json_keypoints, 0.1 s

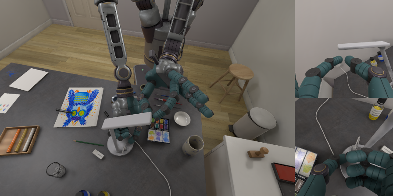R 945 -402 42, 67 3 -74, 6 -100 1, 0, tips 0 0 231, 37 18 174, 0 18 173, -37 18 173. L 991 -319 363, 90 -42 -10, -41 -75 -53, 5, tips 0 17 232, 37 -164 207, 0 -16 235, -37 -164 207. Camera 1228 -407 756, -60 15 -78, 17 98 6
{"right": {"points": [864.3, -405.6, 131.1, 944.3, -391.8, 42.2, 945.4, -411.8, 42.3], "thumb": [0.0, -0.1, 231.1], "index": [36.8, 17.5, 173.6], "middle": [0.0, 18.3, 173.0], "ring": [-36.8, 17.6, 173.3]}, "left": {"points": [882.5, -268.7, 374.8, 985.6, -328.7, 356.5, 995.7, -310.1, 369.8], "thumb": [0.0, 17.3, 231.5], "index": [36.8, -164.0, 206.7], "middle": [0.0, -16.0, 235.3], "ring": [-36.8, -164.2, 206.6]}}

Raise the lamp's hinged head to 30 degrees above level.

{"right": {"points": [864.4, -407.1, 127.6, 943.0, -392.6, 37.6, 944.1, -412.8, 37.6], "thumb": [0.0, -10.3, 237.1], "index": [36.9, 17.6, 173.4], "middle": [0.0, 18.1, 172.8], "ring": [-36.9, 18.0, 173.5]}, "left": {"points": [845.6, -243.9, 371.1, 948.2, -304.5, 351.9, 959.1, -284.6, 366.0], "thumb": [0.0, 19.8, 231.5], "index": [36.9, -164.1, 206.6], "middle": [0.0, -17.0, 234.3], "ring": [-36.9, -163.9, 206.5]}}
